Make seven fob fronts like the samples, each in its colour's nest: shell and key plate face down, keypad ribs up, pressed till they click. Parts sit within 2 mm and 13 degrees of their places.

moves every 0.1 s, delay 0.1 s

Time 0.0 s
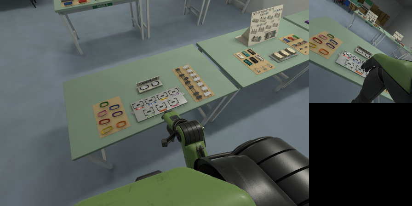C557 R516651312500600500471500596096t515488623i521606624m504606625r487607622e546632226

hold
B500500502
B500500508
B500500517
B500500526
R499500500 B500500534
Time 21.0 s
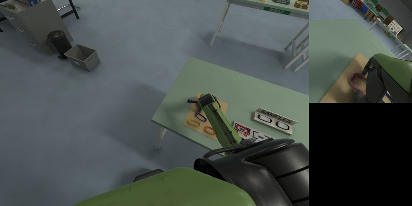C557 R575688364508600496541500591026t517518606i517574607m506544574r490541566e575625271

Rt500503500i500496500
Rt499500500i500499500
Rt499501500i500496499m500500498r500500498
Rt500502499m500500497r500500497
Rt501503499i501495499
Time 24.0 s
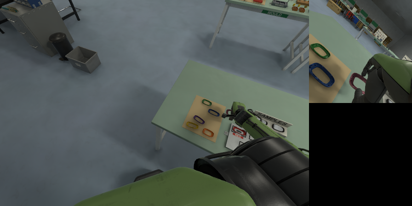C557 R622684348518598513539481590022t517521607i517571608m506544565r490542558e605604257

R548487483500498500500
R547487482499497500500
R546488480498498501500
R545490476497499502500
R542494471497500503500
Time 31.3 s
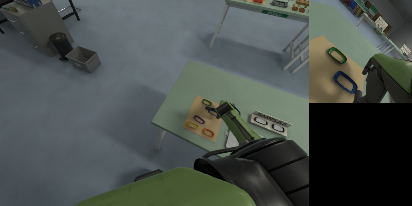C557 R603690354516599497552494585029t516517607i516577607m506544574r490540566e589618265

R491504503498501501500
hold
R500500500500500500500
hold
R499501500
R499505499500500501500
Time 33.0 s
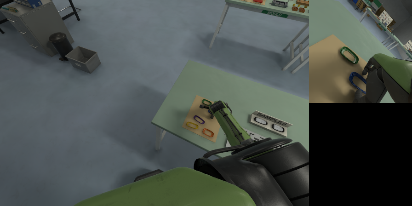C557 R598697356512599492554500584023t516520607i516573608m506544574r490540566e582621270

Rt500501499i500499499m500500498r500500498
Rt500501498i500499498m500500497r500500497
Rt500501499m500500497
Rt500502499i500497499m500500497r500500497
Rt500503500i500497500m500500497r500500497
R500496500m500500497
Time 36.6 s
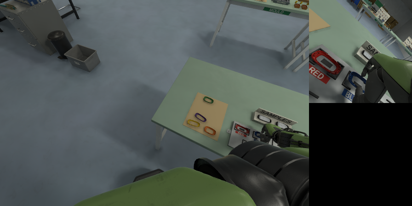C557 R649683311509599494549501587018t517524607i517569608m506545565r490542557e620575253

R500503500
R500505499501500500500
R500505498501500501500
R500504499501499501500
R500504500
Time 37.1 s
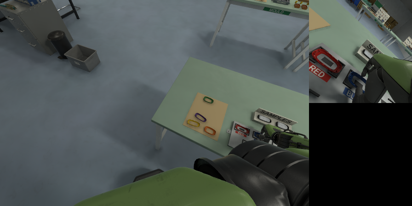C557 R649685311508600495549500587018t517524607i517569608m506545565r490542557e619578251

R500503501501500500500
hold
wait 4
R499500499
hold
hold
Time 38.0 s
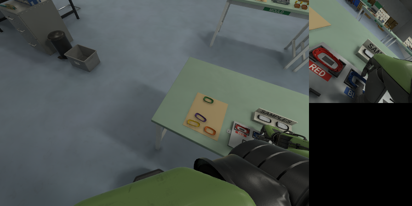C557 R649686311508600496549500587018t517525607i517569608m506545565r490542557e619580250

R500500500
hold
Rt499503499i500497499
Rt500501500i500499500
Rt500499500i500501500
Rt500498500i500502500
Rt500496501i500504500
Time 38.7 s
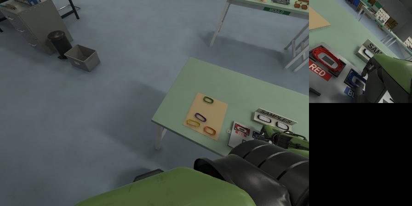C557 R649686311508600496549500587018t517524607i517570608m506545565r490542557e619580250

Rt499494500i499506500m500499504r500499503
Rm500500506r500499505
Rm500499507r500499505
Rm500500505r500499505
Rt500499500m500499504r500499504
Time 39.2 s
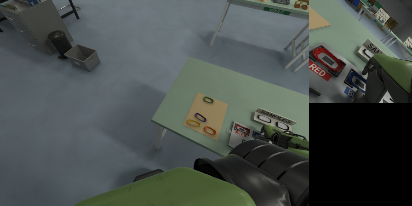C557 R649686311508600496549500587027t516518607i516576608m506544571r490541562e619580250

R500498500r500499504
R500493500499500500500
R500489500497501501500
R499491500
R499496500499500500500
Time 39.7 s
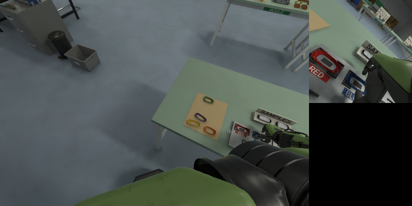C557 R649683311507600494549502587027t516517607i516576608m506543574r490540566e620576252

hold
hold
R491499507501499500500i500501500
R481499515502498499500
R471498521503497499500
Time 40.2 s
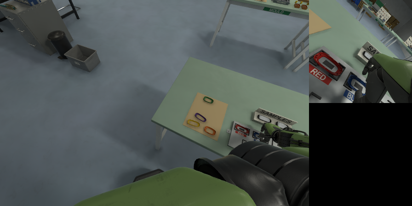C557 R647683313508600494548502588027t516517607i516577608m506543574r490540566e620574254

R463498522503497499500
R457499523504497500500
R453500521504497500500
R450499520504497500500
R450499519504498501500
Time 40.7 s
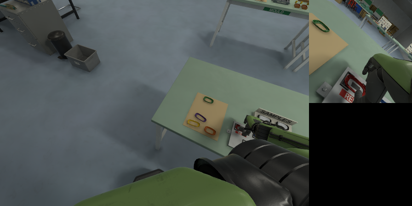C557 R625682325509600501543495590028t516517607i516577608m506543574r490540566e619580253

R450499518504499502500
R449498518503499502500
R449496518503498501500
R450495518502498502500
R450494518
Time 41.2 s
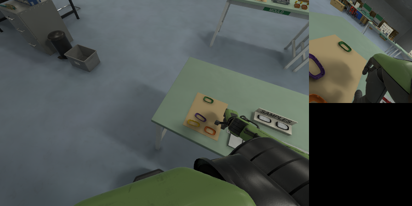C557 R598681335507600507541491591028t516517607i516577608m506543574r490540566e610597248

R450493518501499502500
R451491518501498503500
R451489518500498503500
R452487519499498503500
R452486519499497503500
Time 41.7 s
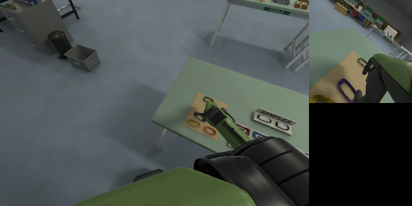C557 R572676345502600508539492592028t516517607i516577608m506543574r490540566e594616251

R452485519499496504500
R452483519499496504500
R454482518499496504500
R456482517498496504500
R463484515498496504500
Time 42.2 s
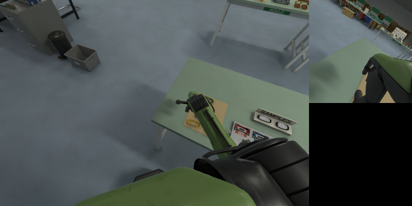C557 R547667355494600505533497594028t516517607i516577608m506543574r490540566e573628260

R471487512499497503500
R483493506499498502500
hold
hold
hold
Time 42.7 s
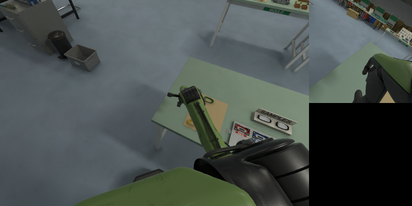C557 R537663359491600503529500596028t516517607i516577608m506543574r490540566e562631267

hold
hold
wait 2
B496500505
R500500501 B483500519
B467499536
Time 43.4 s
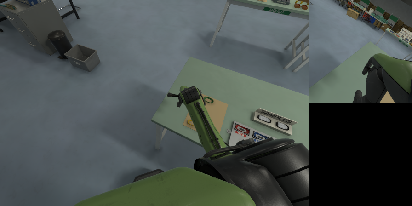C557 R537663359491600503529500596028t516517607i516577608m506543574r490540566e562631267

R500498497 B456498549
R500497495 B454498551
B461498543
B476499527
B492500505
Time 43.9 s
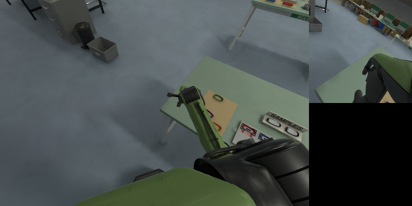C557 R536662360491599503529499596028t516517607i516577608m506543574r490540566e561631269

R500503504 B500500483
B501500465
R501500498 B500500450
R502498497 B500500440
B500500437
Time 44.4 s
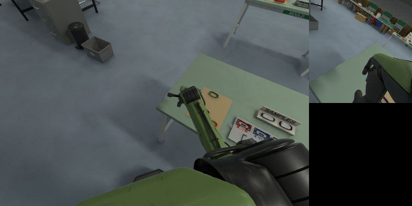C557 R537663359491600503529500596028t516517607i516577608m506543574r490540566e562631267

R500500501 B500500442
R499500501500500500500 B500500452
B500500468
B500500486
R498500500
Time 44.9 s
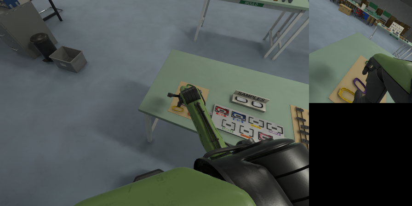C557 R537663359491600503529500596028t516517607i516577608m506543574r490540566e562631267

hold
hold
R501500500
hold
hold
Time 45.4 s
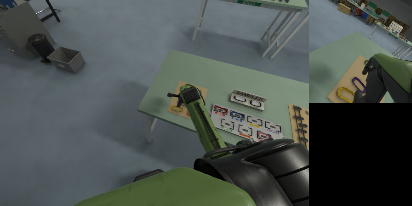C557 R537663359491600503529500596028t516517607i516577608m506543574r490540566e562631267

hold
R500502500
R500508500e500508500
R500516500e500517500
R499522500e500522500
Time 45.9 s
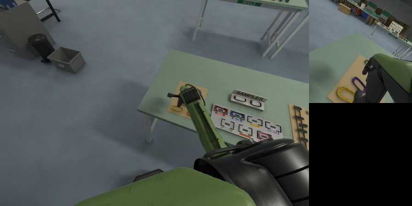C557 R537663360491600503529500596028t516517607i516577608m506543574r490540566e562631267

R499526500e499522499
R499526500e499522499
R500524500e500522499
R500522500e500522500
R500522500e500522500
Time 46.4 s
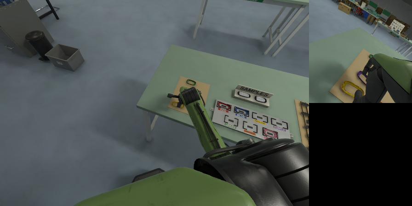C557 R537664360490599503529500596028t516517607i516577608m506543574r490540566e562631267

R500519500e500522501
R499512500e500518502
hold
hold
hold
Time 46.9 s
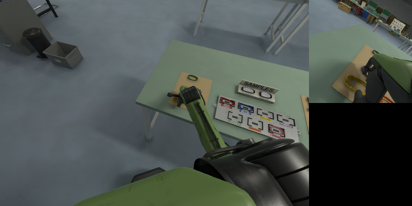C557 R537662360491600503529500596028t516517607i516577608m506543574r490540566e561631267

hold
hold
R499504500500499500500
R498507500
R499508500500499500500
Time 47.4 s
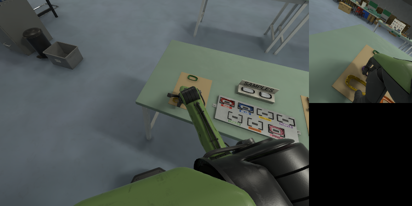C557 R536664360491600503528500596028t516517607i516577608m506543574r490540566e561631267

R499507500
R500505500
R500504500
R500502500500500500500
hold
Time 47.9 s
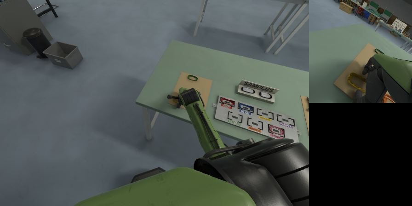C557 R536667360490599503528500596028t516517607i516577608m506543574r490540566e561632266

hold
Rt501509500i501491500
Rt500506500i500498499
Rt500504499i500497499m500500498r500500498
Rt500502500i500495500m500501500r500501500
Rt501505500i501496501r500500501
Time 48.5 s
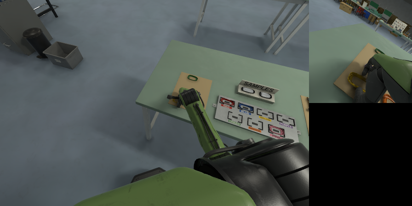C557 R536667360490599503528500596020t516523606i517573607m506543573r490540565e561632266

Ri501495500r500500501
Rt500498499i500499499m500500501
Rt500500498i500496498m500500499r500500498
R500497500t499501498m500500497r500500497
R500490500t500503499r500500497
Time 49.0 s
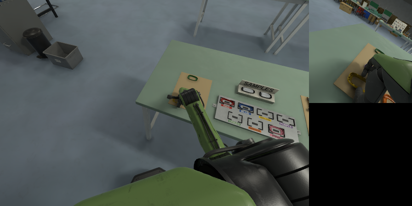C557 R536666360490599503528500596018t517523606i517569607m506544574r490540565e561632266

R505485500502501499500m500500497r500500497
R514484499505502499500t500502500i500498500m500500497r500500497
R526487497508503499500m500500497
R537489496510504498500r500501498
R545493495511503498500t500502499i500497499
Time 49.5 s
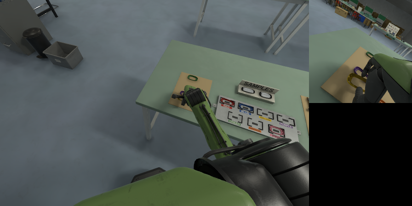C557 R544659359493599512531491595018t517524607i517569608m506544568r490540561e568629264

R549496495510502498500
R550498495509501498500
R549499497507499498500
R548500498505498499500
R548500499503497499500
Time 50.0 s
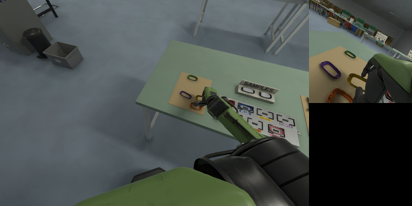C557 R570658357496596528532475591018t517524607i517569608m506544568r490541560e597612257

R547499501501496500500
R546499502500496500500
R546500503498497501500
R547500502497497501500t500503499
R546501501495497502500i500496499m500500499
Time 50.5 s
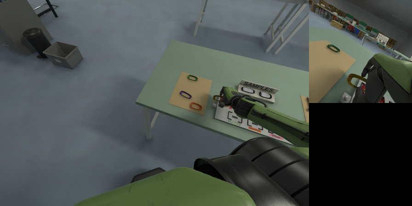C557 R595658358494596527526475593017t517524607i517569608m506544568r490541560e616584261

R545501499494498502500i501495499r500500499
R546501497494499502500t500504499m500500498r500501498
R546500494493499502500i501495498m500500498
R547500490492501503500
R548500485492502503500m500500498r500500499
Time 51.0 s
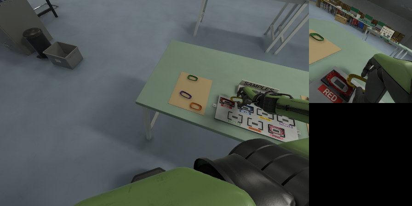C557 R620658355489598516524487596017t517524607i517569608m506544566r490542558e620565270

R549501481493504503500
R549500477493506502500
R544501475494507502500
R535503475495506501500
R526505477496506501500
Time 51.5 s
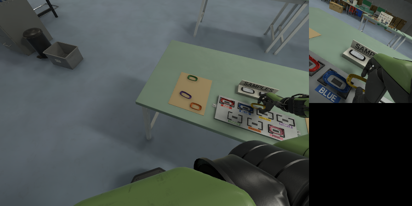C557 R645659343484599505533500594017t517524607i517569608m506544564r490542557e620561273

R518505481497505501500t500503498i500496498
R510504488t500502499i500497499m500500501r500500501
R504502495m500500502r500500502
Rm500500503
Rr500499502
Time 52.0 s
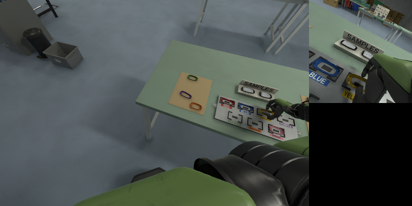C557 R651661336483598503538504593017t517524607i517569608m506544566r490542559e620563270

hold
hold
R499500500501502501500
R499501500502505503500
R500502499503506504500
R500502499503505504500
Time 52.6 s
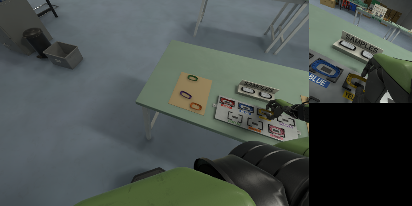C557 R651661336480598505542503591017t517524607i517569608m506544567r490541560e621563269

R500501499502503502500
R499501500501501499500
R499502500500501497500
R499503500499501496500
R499504500499501497500
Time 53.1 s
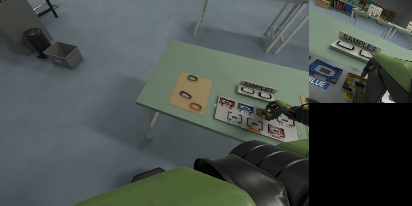C557 R651663336481598508546501589017t517524607i517569608m506544567r490541560e621566267

R500503500500500497500
R500502500
R499500500
hold
hold
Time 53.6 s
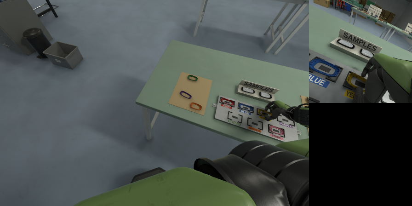C557 R651664336484598508546500589017t517524607i517569608m506544567r490541560e621565267

hold
R499499500500495498500
R499499500501491496500
R500500500501493497500
hold
hold
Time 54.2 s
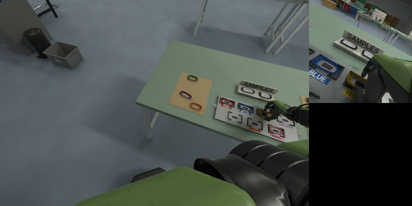C557 R651664336487599507538498592017t517524607i517569608m506544567r490541560e621567266

hold
Ri500498499m500500501
Rt500501500i500499500m500500501
Rt500499500i500501500m500500499
Rt500497500i500502500m500500499
Rt500496500i500504500
Rt499494500i499507500m500500503r500500502
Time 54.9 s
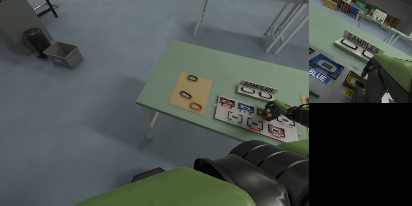C557 R651664336487599507538498593020t517522607i517570608m506544567r490541560e621567267

Rm500500505r500499504
Rm500500505r500499504
R500498500m500500504r500499504
R500493500498498503500r500500502
R500489500496497505500m500500502
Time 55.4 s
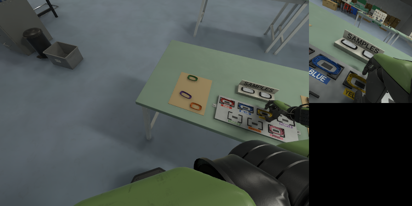C557 R651663336486599507538498593028t516517607i516576608m506544573r490540565e621567267

R500492501
hold
hold
hold
R500498500
R499492500e500492501
